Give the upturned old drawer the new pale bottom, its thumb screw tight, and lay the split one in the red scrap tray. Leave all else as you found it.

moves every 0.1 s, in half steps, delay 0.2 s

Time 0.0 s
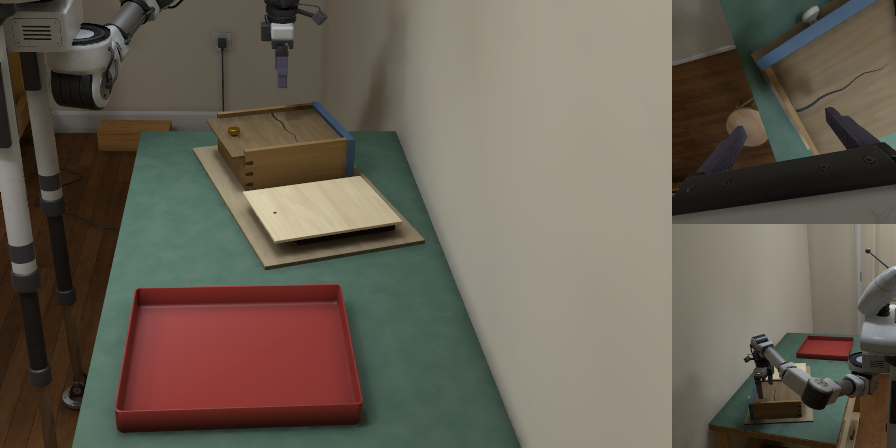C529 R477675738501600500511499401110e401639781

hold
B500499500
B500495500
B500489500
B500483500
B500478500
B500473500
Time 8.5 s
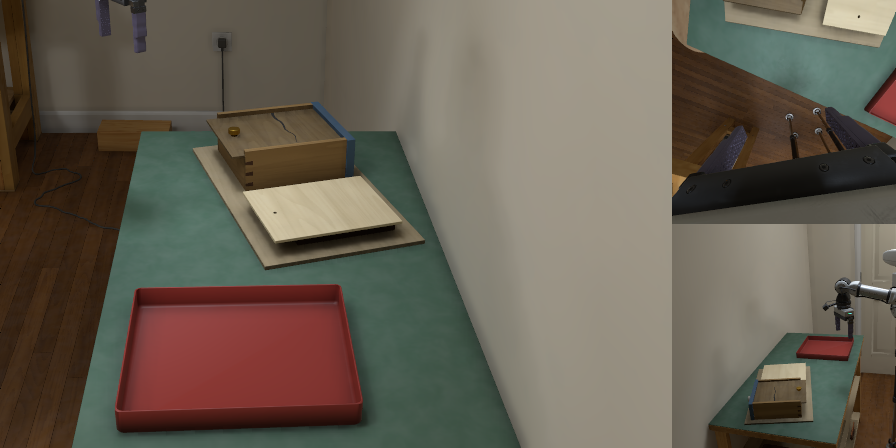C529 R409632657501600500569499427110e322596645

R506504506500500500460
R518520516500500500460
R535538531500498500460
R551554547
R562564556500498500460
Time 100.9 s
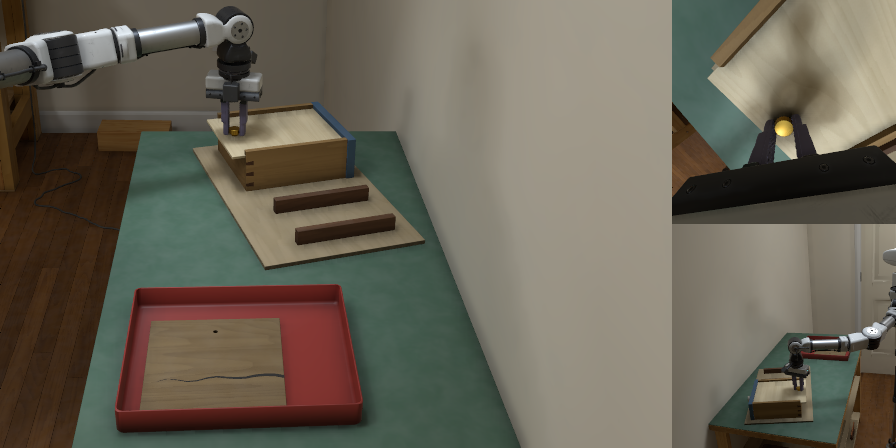C529 R456692699501600500598499483023e379638651

R498500499499554502500
hold
hold
hold
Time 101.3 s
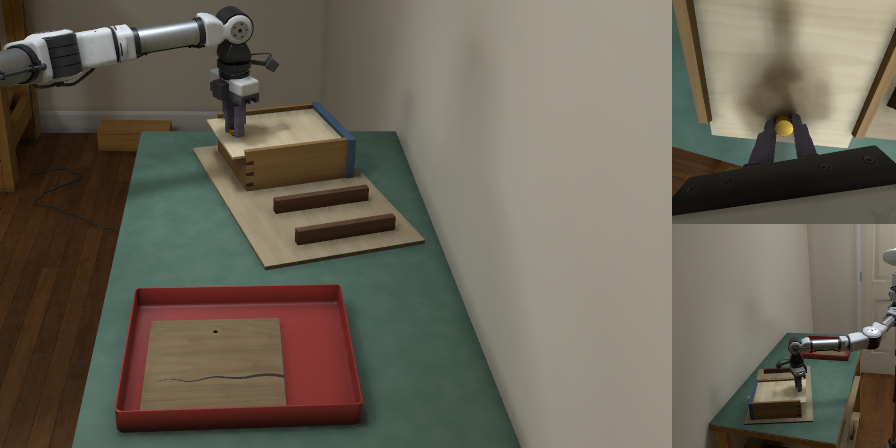C529 R456692699501600500566500425023e379638651

R498500499499500502510
hold
hold
hold
hold
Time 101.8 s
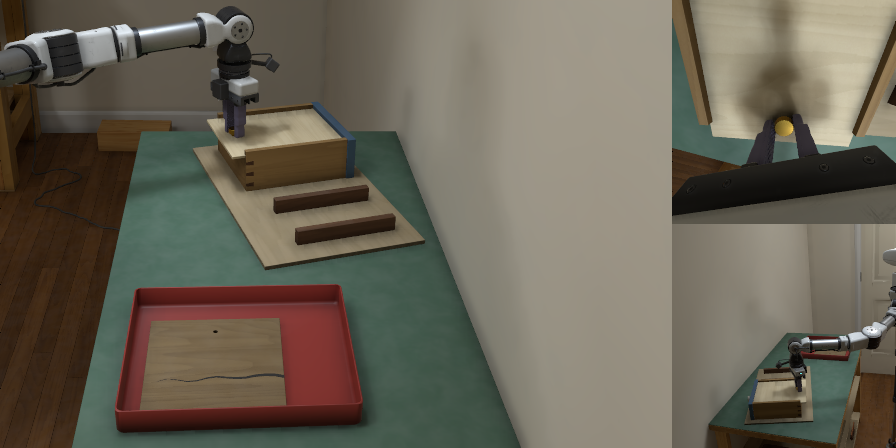C529 R456693699500600500565500424033e379638651

hold
R502500501502472501500
R502500501502426501500
R500500500501388498500
R500500500501374498500
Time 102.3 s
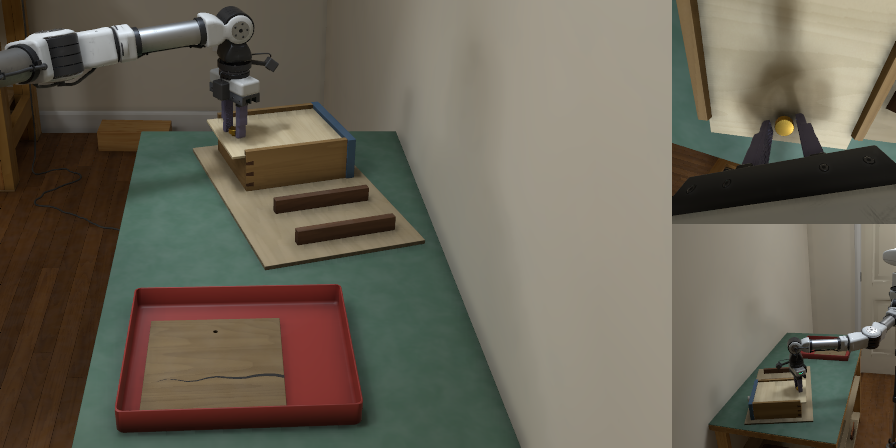C529 R456693699499600500574500433033e380637651

R500500500503372499500
R500500500502372501500
R500500500500372500500e503514495
R500500500501372498500
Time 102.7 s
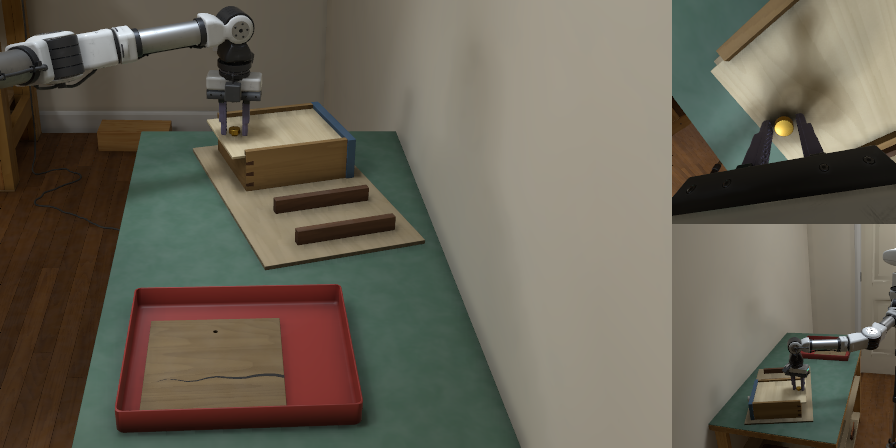C529 R456692699500600500599500513033e380638650

R500502500503372499500
R499500502503372499500
R500500500500374500500
R500500500500374500500
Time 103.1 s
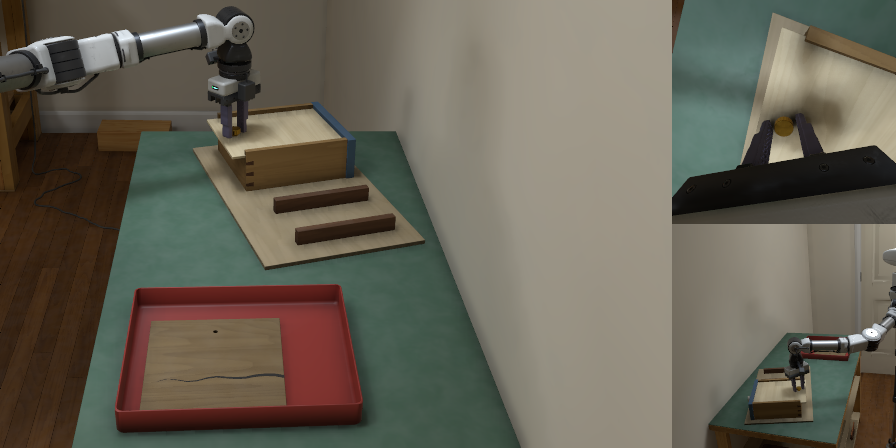C529 R456693699500600500541500591033e380641650

R501500498502372501500
R500500500503372499500e500518496
R500500500503372499500
R500500500503372499500
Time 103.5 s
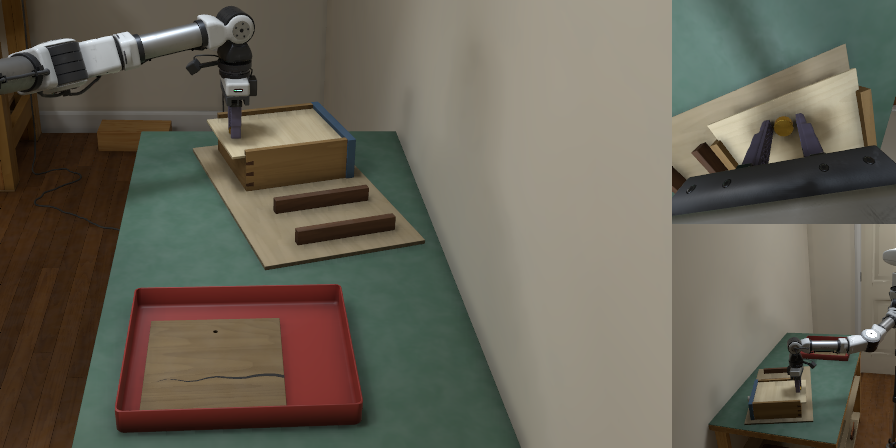C529 R456693699499600500465500594033e381642649

R501500498502372501500
R501500498503374499500
R500500500501374498500
R499500502501372498500
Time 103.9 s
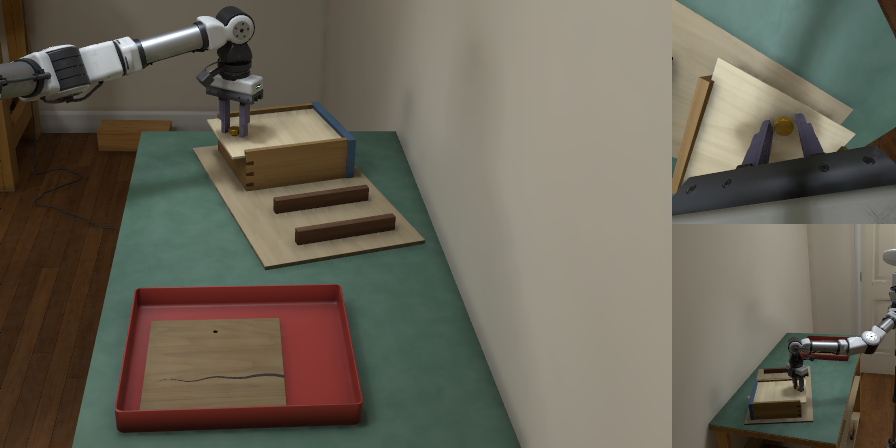C529 R456693699500600500402500521033e382645648

R500500500500372500500e513516491
R500500500502372501500
R500500500502372501500
R500500500502372501500
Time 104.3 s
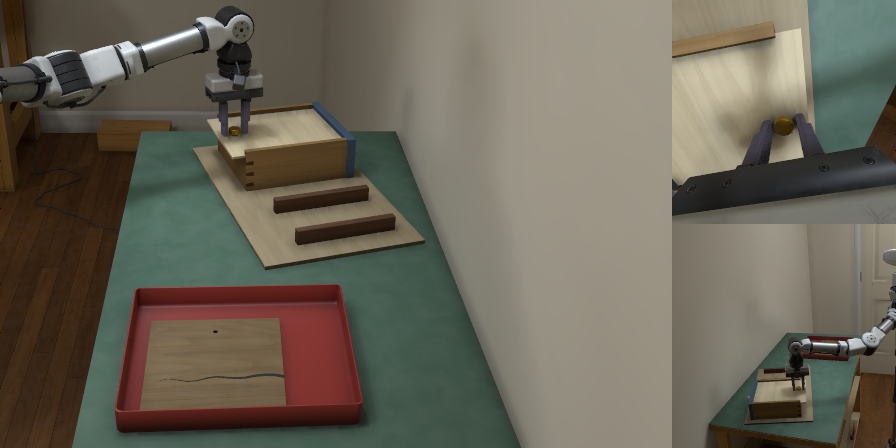C529 R456692699500600500422500437033e383648647

R500500500502400501500
R500500500500446500500
hold
hold
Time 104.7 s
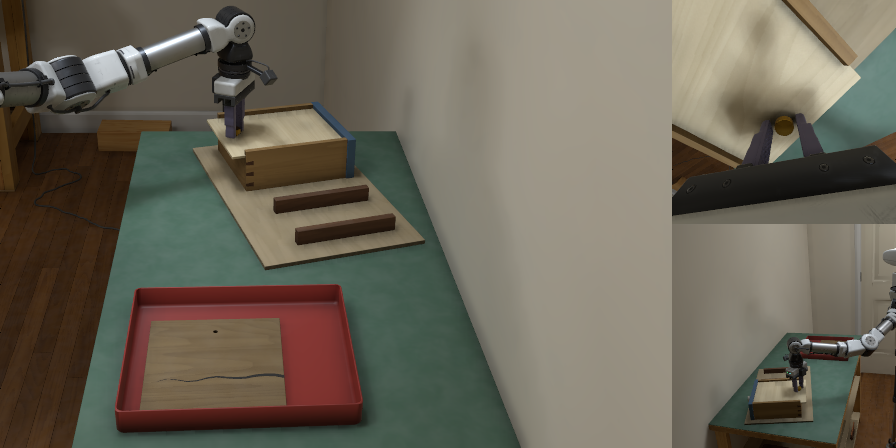C529 R456692699500600500479500402033e385650646

hold
R500500500500502500467
hold
hold
hold
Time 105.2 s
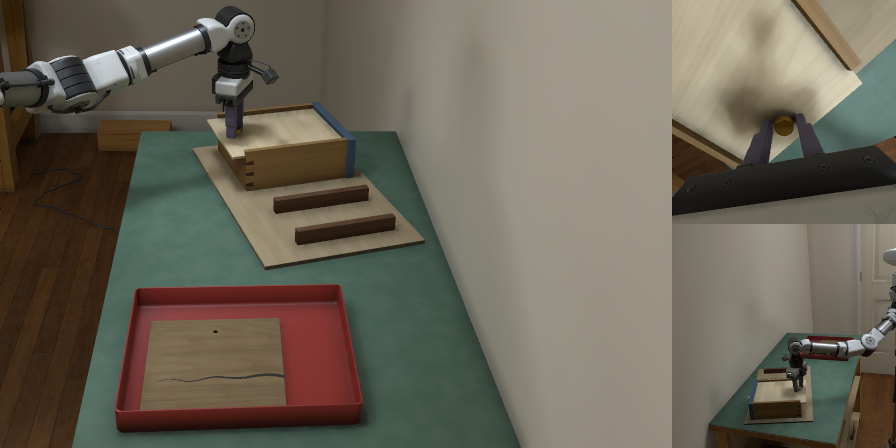C529 R456692699500600499479499402033e385650646

hold
hold
R500500500500526500500
R500502500500574500500
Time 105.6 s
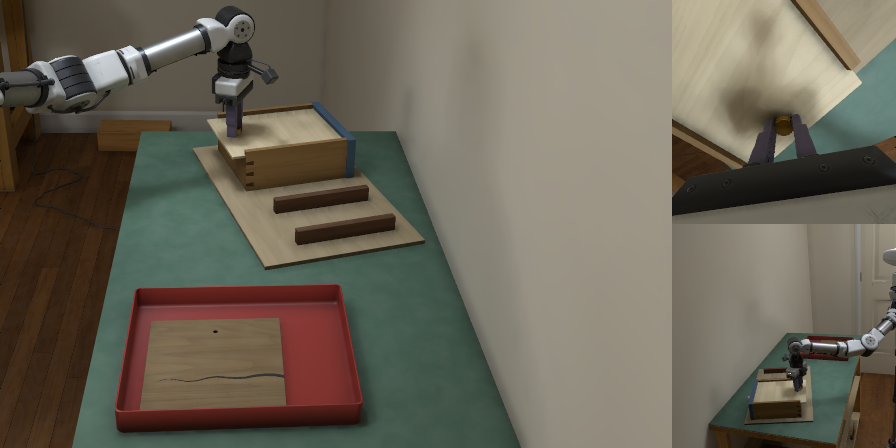C529 R456692699500600499479499402023e385650646

R500502500500612500500
R500502500500624500500
R500502500497626501500
R500502500497628501500e498492503
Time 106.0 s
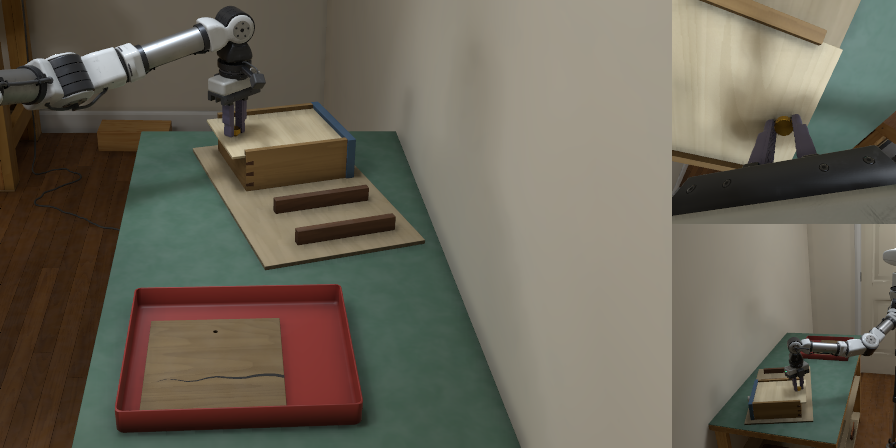C529 R456692699500600500431500427023e383648647

R500502500497628501500
R500502500499628502500
R500502500499628502500
R500502500499628502500
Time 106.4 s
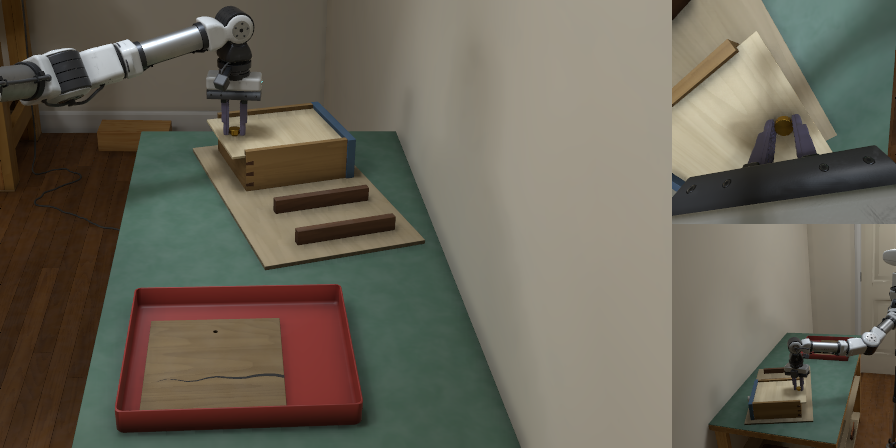C529 R456692699500600500400500507023e382647648

R500502500499628502500
R500502500499628502500
R500502500499628502500e501492503
R500502500499628502500
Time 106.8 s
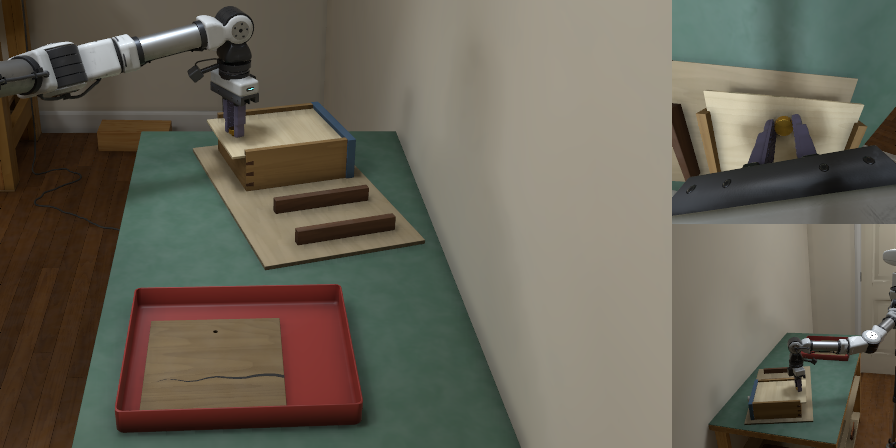C529 R456692699500600500444500583023e381644649

R500502500497626501500
R500502500497626501500
R500502500498628503500
R500502500499628502500
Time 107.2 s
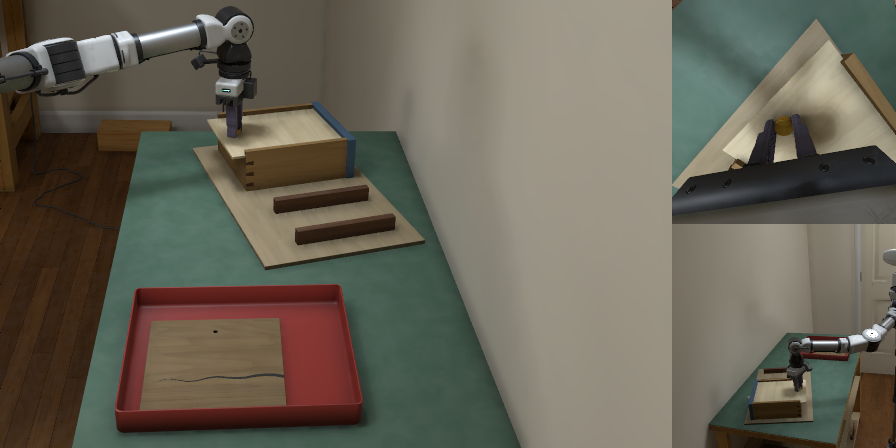C529 R456692699501600500528500596023e380642650

R500502500497628501500e504498500
R500502500497628501500
R500502500499628502500
R500502500499628502500
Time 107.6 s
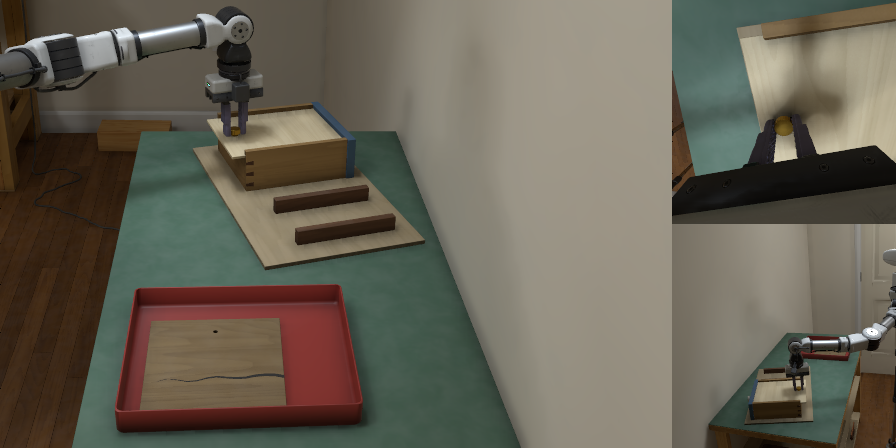C529 R456693699501600500596499527023e380640650

R500502500499628502500
R500502500499628502500
R500502500499600502500
R500502500499554502500
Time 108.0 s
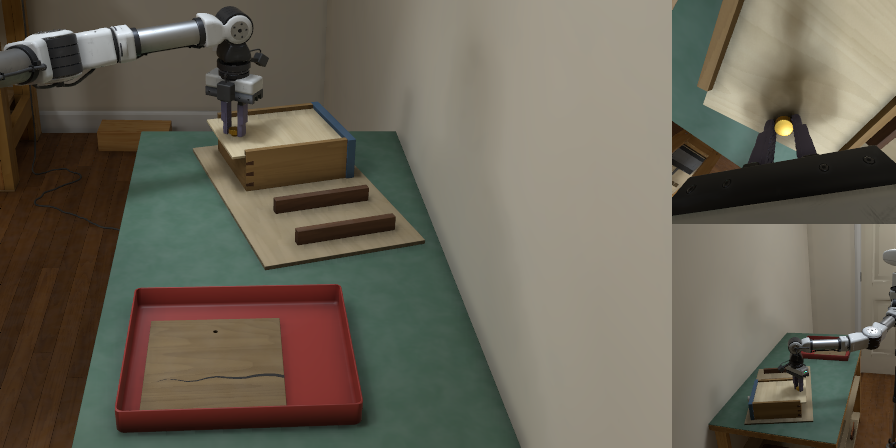C529 R456693699501600500587499451023e379638651

hold
hold
hold
R500502500502500501510
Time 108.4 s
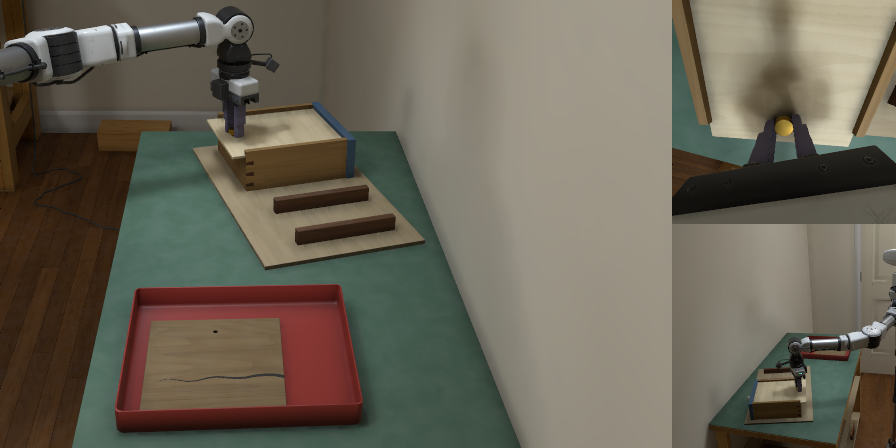C529 R456693699500600500565500424023e379637651

hold
hold
hold
hold
hold
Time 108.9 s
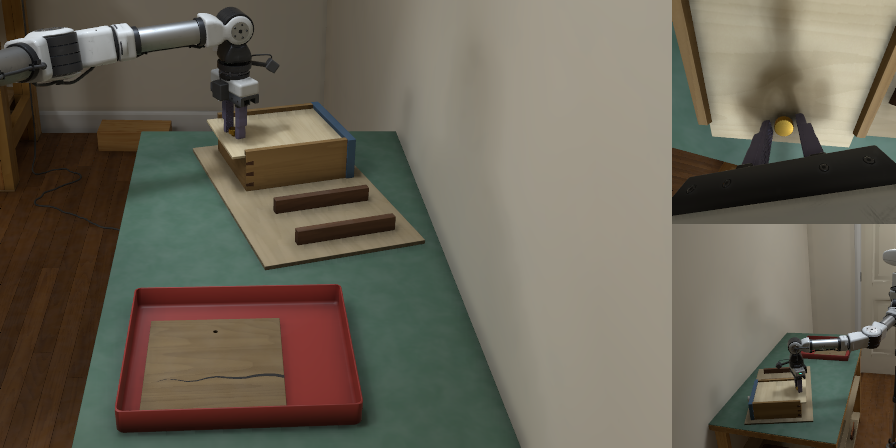C529 R456693699500600500565500424033e379637651

R500498500500474500500
R500500500500426500500
R500500500500390500500e505514496
R500500500500378500500
R500500500503376499500
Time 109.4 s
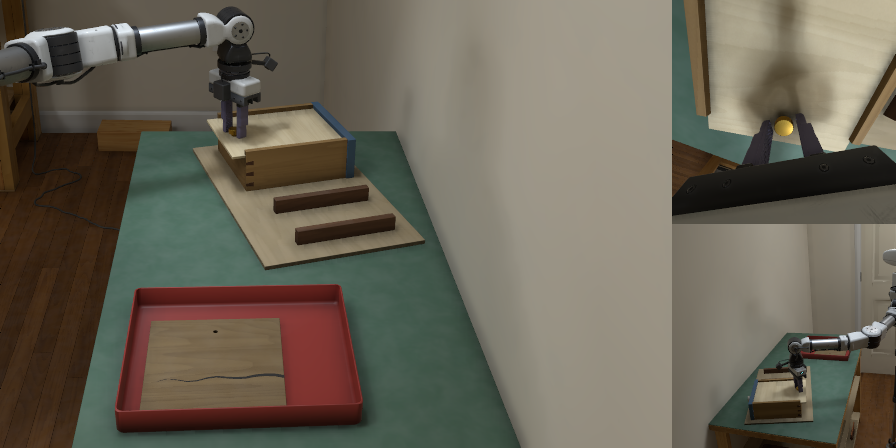C529 R456693699500600500580500440033e379637651

R499500502503376499500
R500500500501374498500
R500500500500374500500
R500500500502376501500
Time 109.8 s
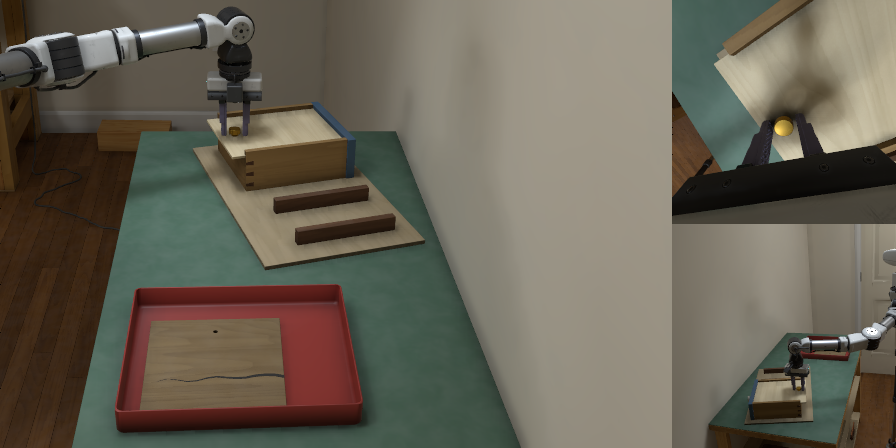C529 R456693699500600500598500522033e380639650

R500500500502376501500
R500500500503376499500e500516496
R500500500503376499500
R500500500501376498500
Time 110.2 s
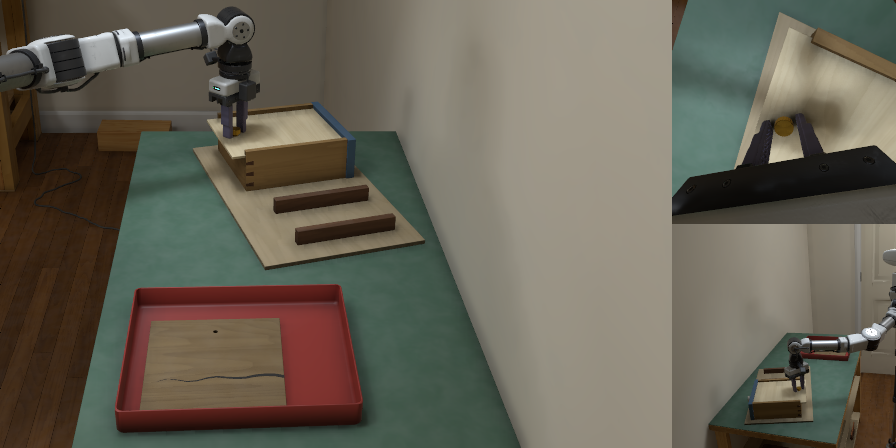C529 R456693699499600500546501589033e381640650

R500500500501374498500
R500500500503374499500
R500500500502376501500
R501500498502376501500e509514494
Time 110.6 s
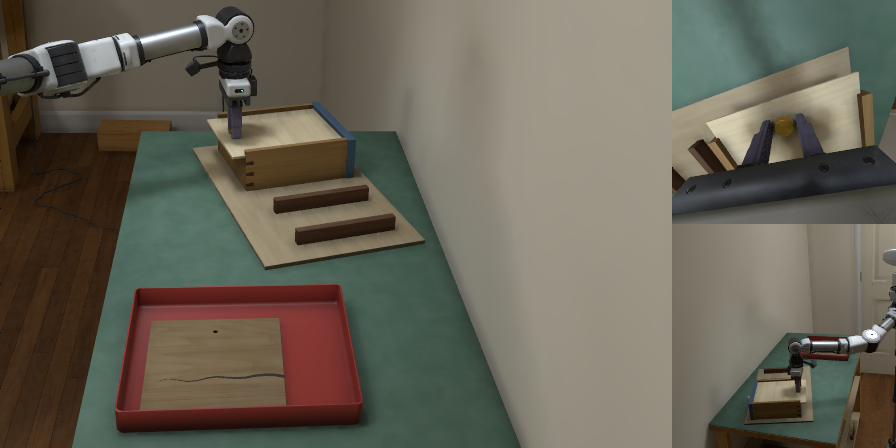C529 R456693699500600500461500592033e381643649

R500500500502376501500
R501502498503376499500
R500500500503376499500
R500500500501374498500
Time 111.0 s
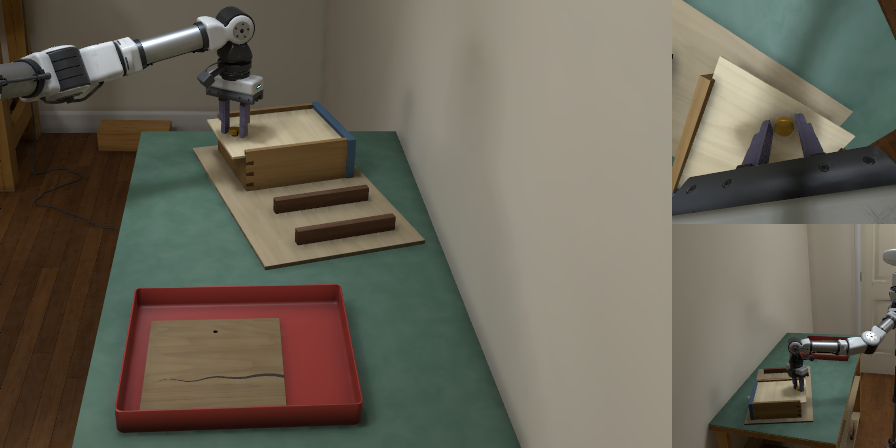C529 R456693699499600500404500530033e382645648

R500500500501374498500
R500500500502376501500
R500500500502376501500e513516491
R500500500500402500500
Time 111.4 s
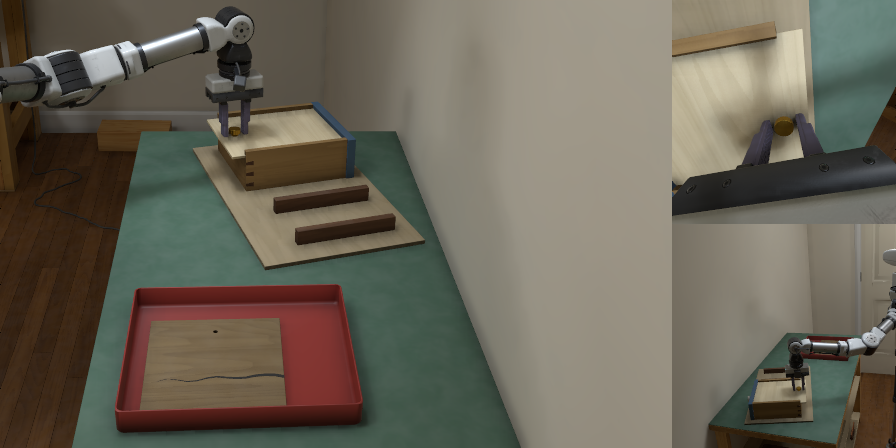C529 R456693699500600500416500445033e382648647

R500502500500448500500
hold
R500500500
hold
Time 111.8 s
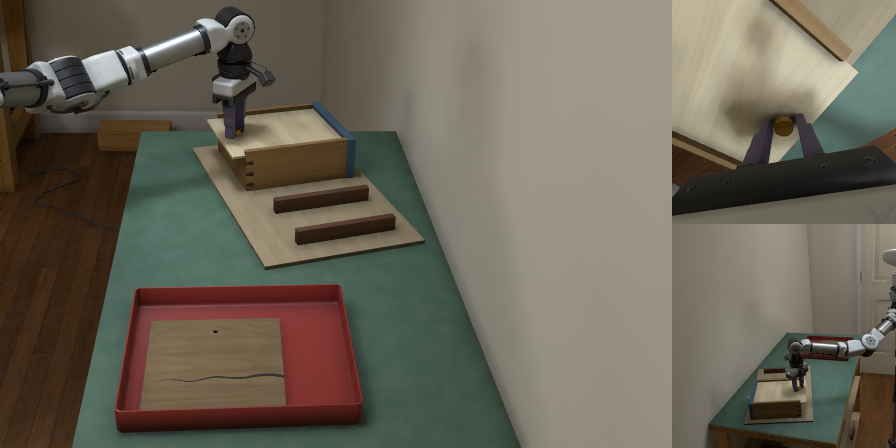C529 R456693699500600500467500406033e384650646

R500500500500500500467
hold
hold
hold
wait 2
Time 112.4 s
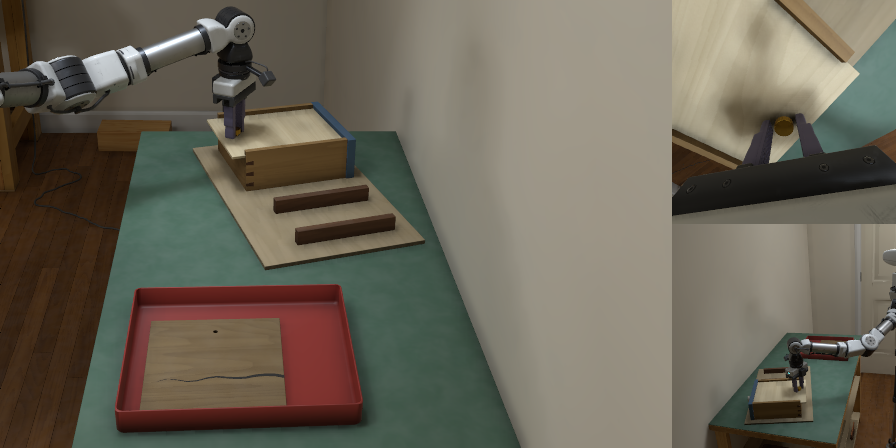C529 R456693699500600500468500405026e384650646

R500500500500508500500
R500500500500548500500
R500500500500594500500
R500500500498620499500
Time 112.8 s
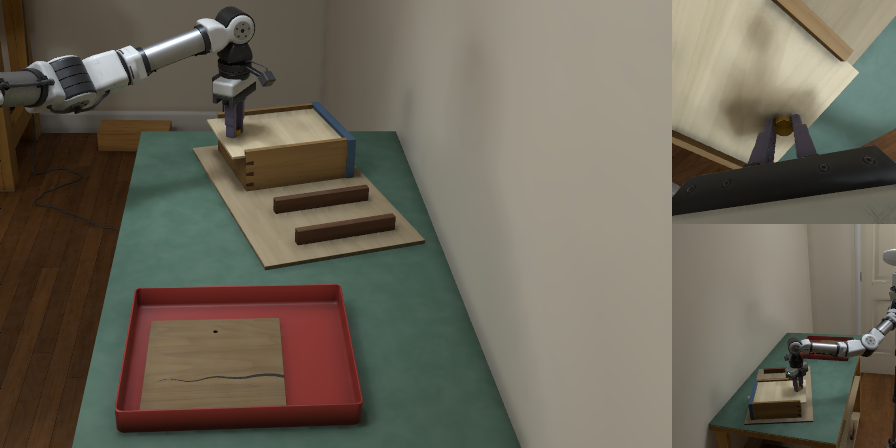C529 R456693699500600500463500407023e384650646

R500500500497626501500
R500500500497626501500
R500500500499626502500
R500500500499626502500
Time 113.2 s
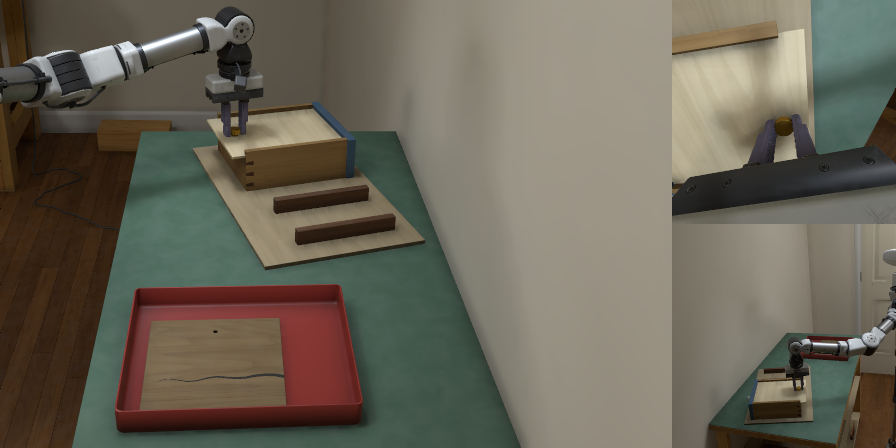C529 R456693699500600500407500464023e383647648

R500500500499626502500e499492502
R500500500499626502500
R500500500499626502500
R500500500499626502500
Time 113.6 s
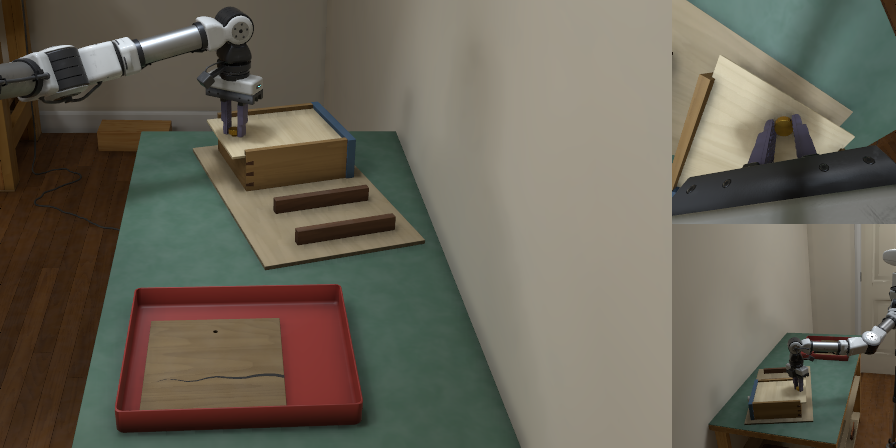C529 R456693699500600500413500549023e381645649

R500500500499626502500
R500500500499624502500
R500500500499624502500
R500500500499626502500e502496501
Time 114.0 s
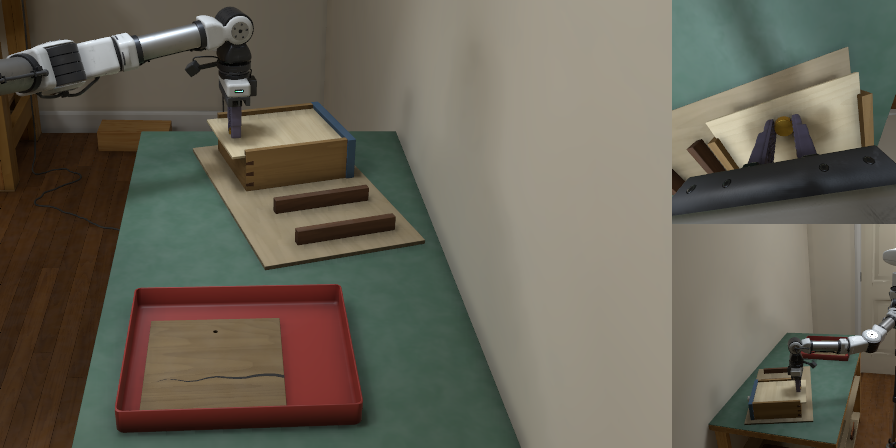C529 R456693699500600500493500600023e380642650

R500500500499626502500
R500500500497626501500
R500500500496626502500
R500500500498626503500
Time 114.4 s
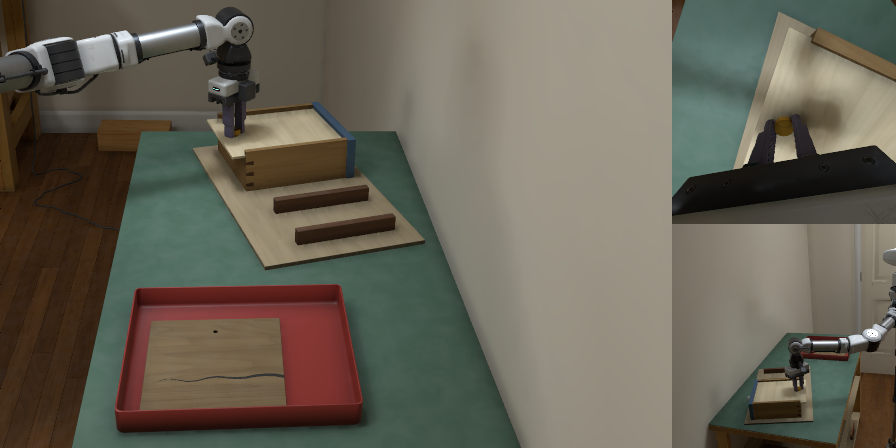C529 R456693699500600501564499577023e380641650

R500500500499622502500
R500500500499600502500
R500500500499576502500
R500500500499564502500
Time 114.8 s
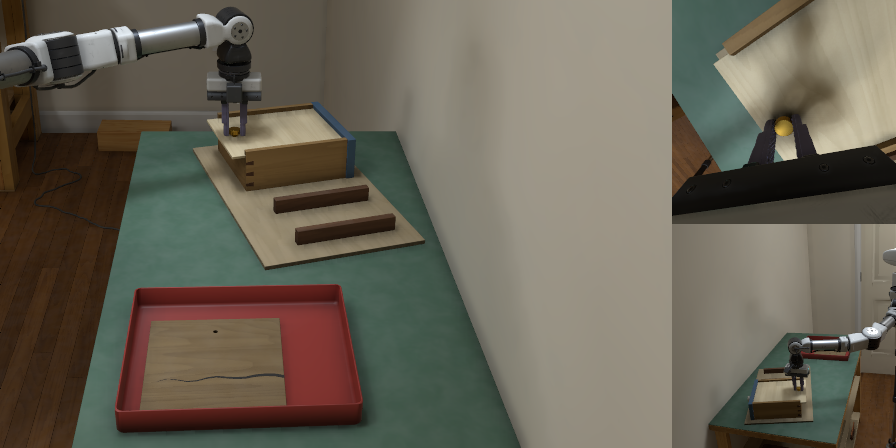C529 R456693699500600500600500502023e379639650

R500500500499562502500
R500500500499560502500e504504498
R498500499499558502500
R498500499500546500500
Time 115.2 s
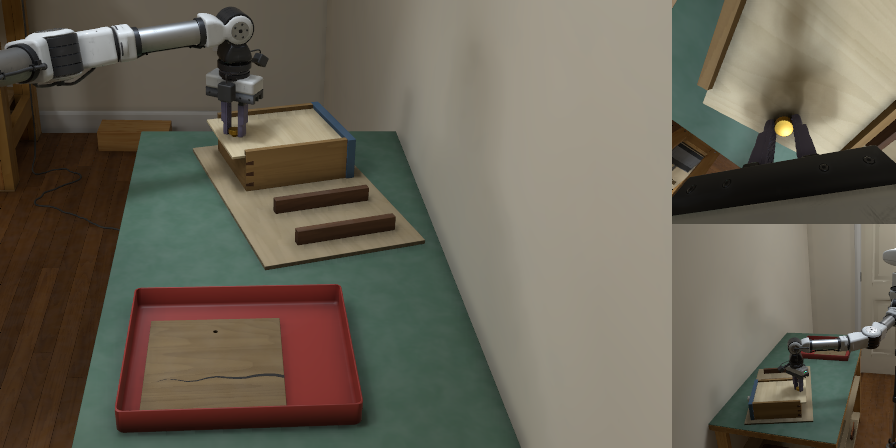C529 R456693699500600500589500454023e380638651

R500500500500496500500
hold
hold
hold
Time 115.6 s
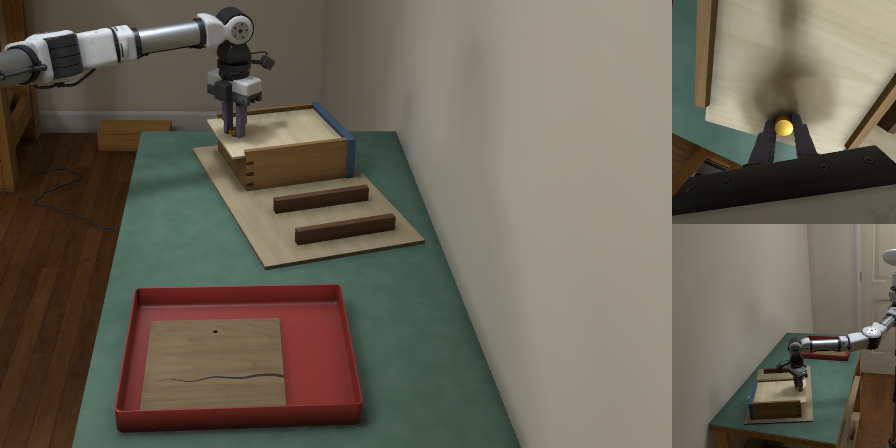C529 R456693699500600500584500446024e379638651

hold
R500500500500498500540
R500500500500498500540
R500500500500498500540
R500500500500500500540
R500500500500500500540
R500500500500500500540
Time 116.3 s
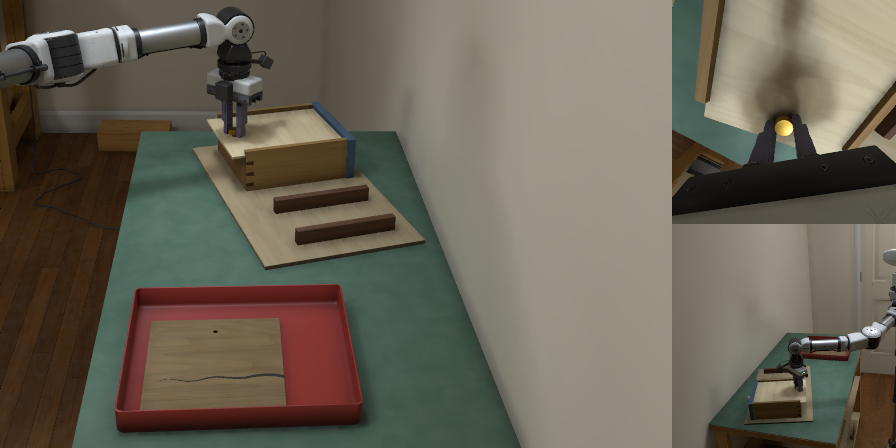C529 R456693699500600499585500448029e380638650

R500500500500498500540
R500500500500500500540
R500500500500500500540
R500500500500500500532
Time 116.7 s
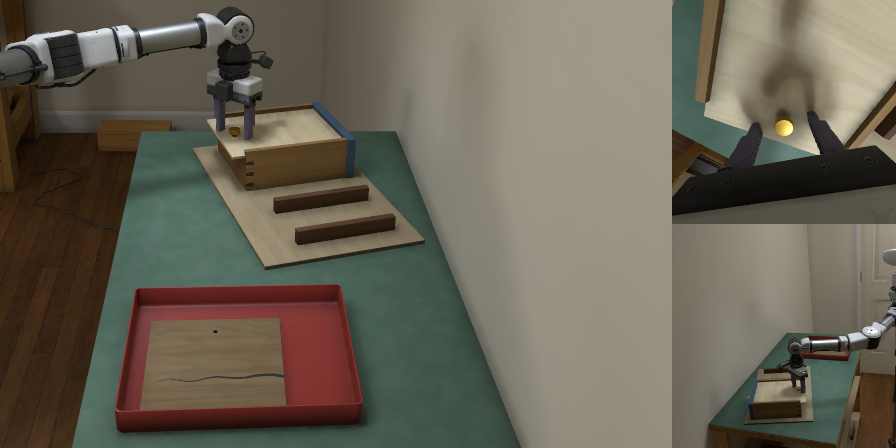C529 R456693699500600499585500448070e380638650

hold
hold
hold
hold
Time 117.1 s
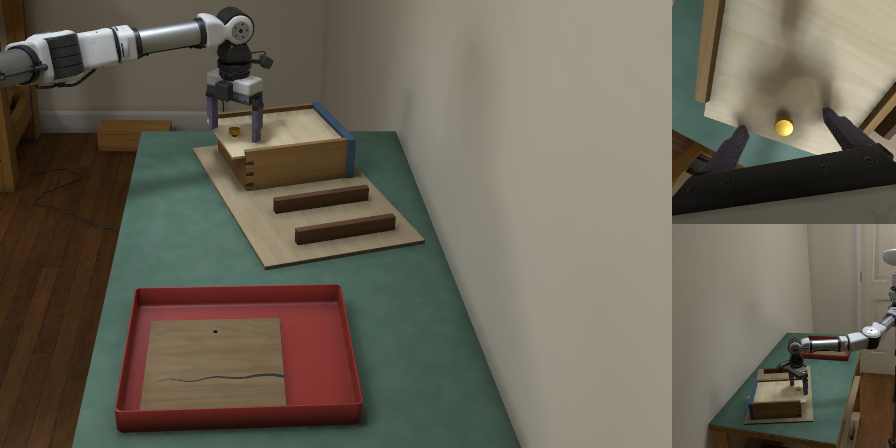C529 R456693699500600499585500448103e380638651

R500498500
R500478500
R500452500
R492424490
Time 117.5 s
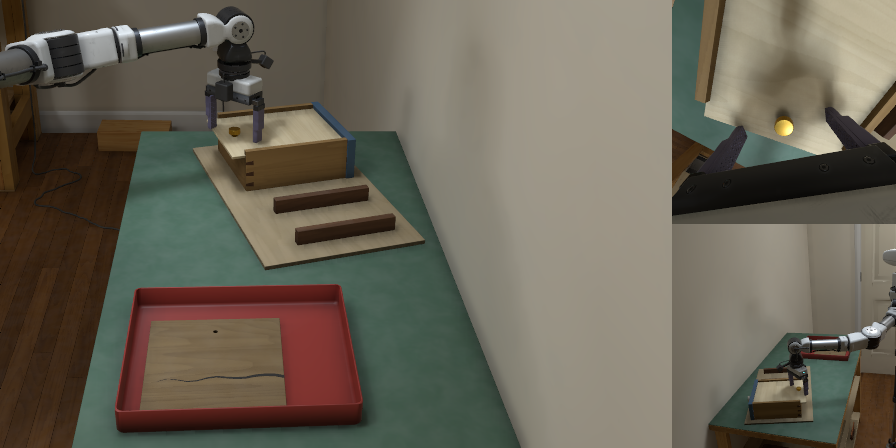C529 R456692699500600499585500448110e380638651

R482406477
R463412453
R446432432e410480519
R434454418500500500500e392470517
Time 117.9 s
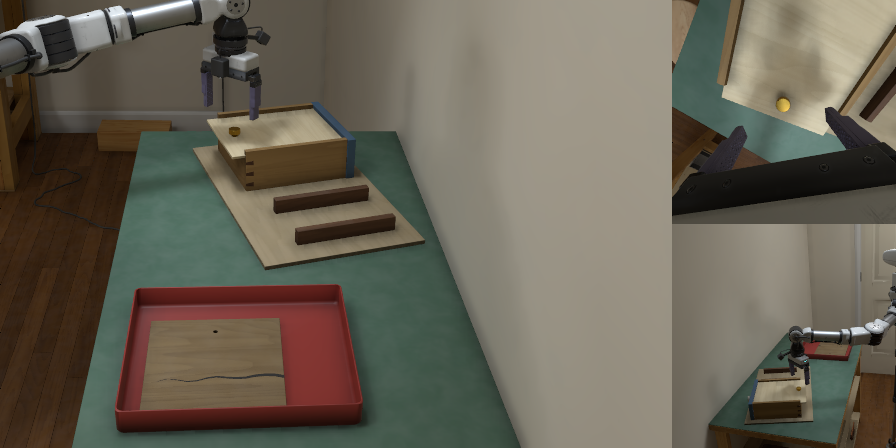C529 R452675694500600500585500447110e373631653

R431464414e395456512
R439474424
R453484439
R473492464
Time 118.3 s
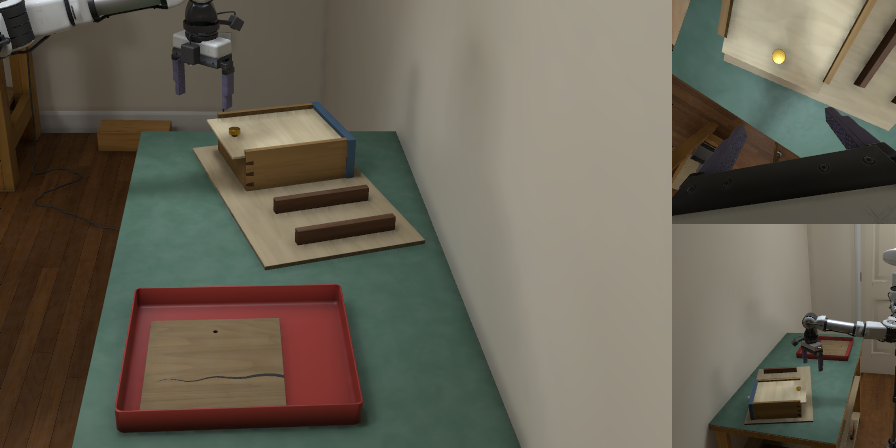C529 R441667680501600501585500447110e357626656

R488498485e487478499
hold
hold
hold
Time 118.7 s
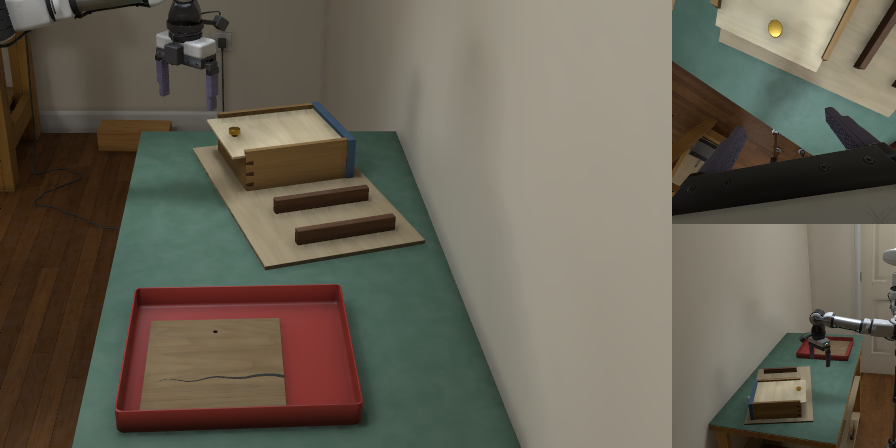C529 R436665673500600500585500447110e348623656

hold
hold
hold
hold
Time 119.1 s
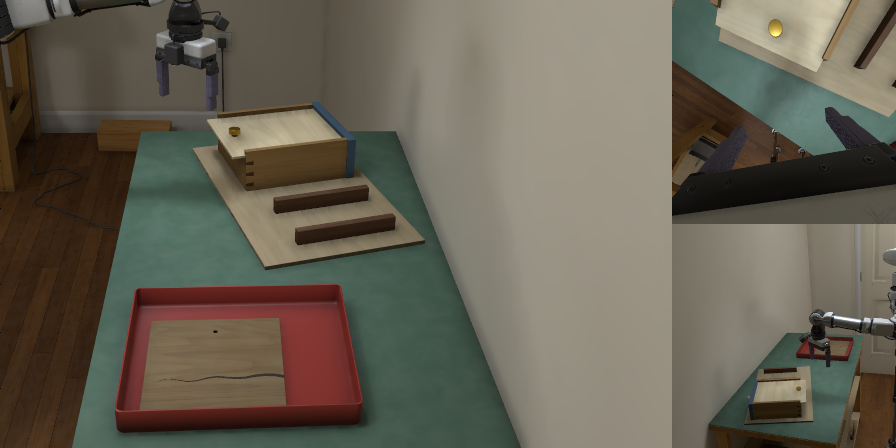C529 R436665673500600500585500447110e348622655

hold
hold
hold
hold
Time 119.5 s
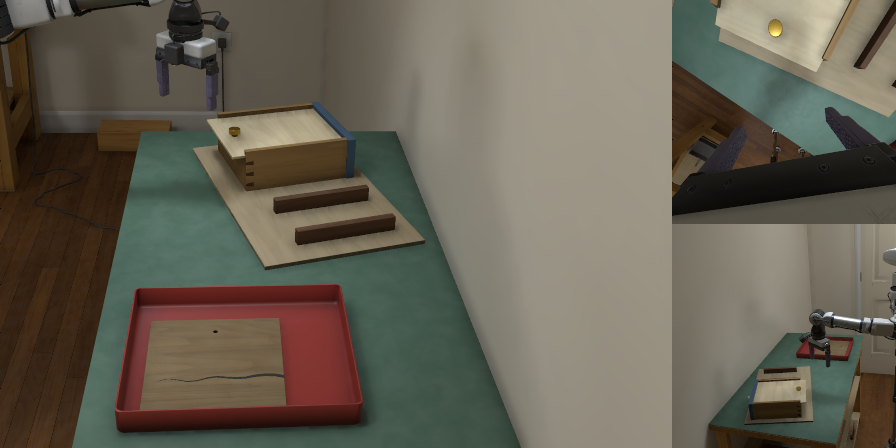C529 R436665673500600500585500447110e348622656

hold
hold
hold
hold
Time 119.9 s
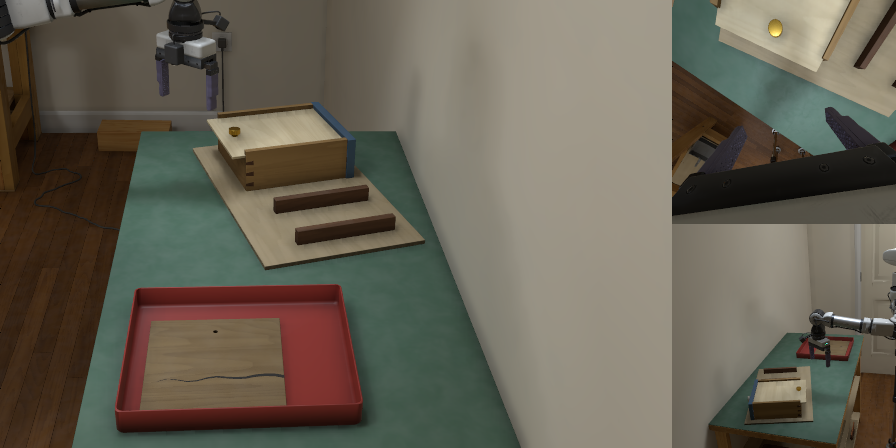C529 R436665673500600500585500447110e348622655

done
